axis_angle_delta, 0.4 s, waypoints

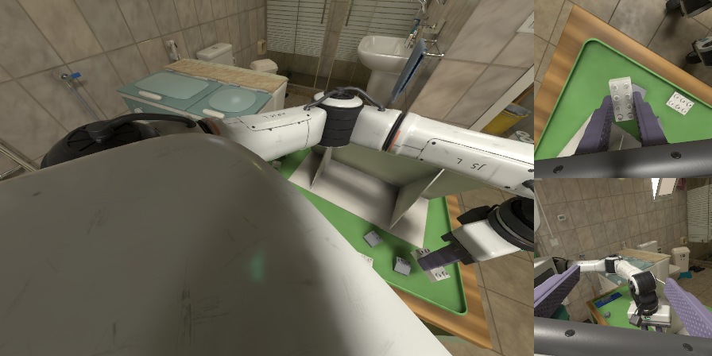R 435 -206 448, -3 100 -7, 94 1 -34, 128. L 475 -28 87, 2 0 -100, -95 32 -2, 31. Base. Head 59 50. Camera 110 66 498, 33 55 -77, 86 -52 0

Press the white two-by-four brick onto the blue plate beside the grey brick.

right position: 0.0 0.0 0.0; rotation: -0.13 -0.48 0.87 0.1
left position: -6.9 9.8 3.8; rotation: 0.02 0.04 1.00 25.8; gripper: 0.0
